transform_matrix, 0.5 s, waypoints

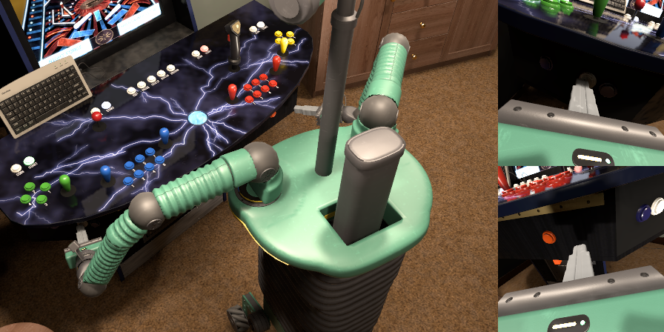R 518 -229 899, 78 57 -25, 59 -81 0, 0. L 344 679 916, 96 -9 -26, -9 -100 0, 0. Base. Camera -775 667 2280, 60 -31 -74, -47 -88 -1
right matrix: 0.199 0.590 0.783 0.518 0.146 -0.807 0.572 -0.229 0.969 0.000 -0.246 0.899; gripper: 0.000
left matrix: 0.260 -0.091 0.961 0.344 -0.024 -0.996 -0.088 0.679 0.965 0.000 -0.261 0.916; gripper: 0.000
base: 0.000 0.000 0.000

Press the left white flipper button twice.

right matrix: 0.197 0.637 0.745 0.586 0.160 -0.771 0.616 -0.331 0.967 -0.002 -0.254 0.901
left matrix: 0.254 -0.094 0.963 0.347 -0.025 -0.996 -0.091 0.677 0.967 -0.001 -0.255 0.917
base: 0.000 0.000 -0.001
